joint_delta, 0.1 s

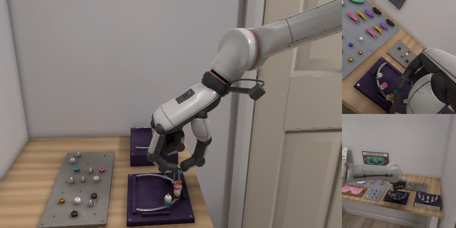R joints 40 -10 124 19 43 -61, 480 -241 60, 1 -1 -100, 98 -17 1, 0, tips 24 52 155, 26 80 157, 9 64 89, -14 61 79, -31 59 72. Torso joints 329. Base. Camera 737 351 440, -35 -87 -36, -93 37 1

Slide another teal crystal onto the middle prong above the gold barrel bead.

R500503505508491495500t501507497i501495497m500500500r500500500l501499501 B500500500
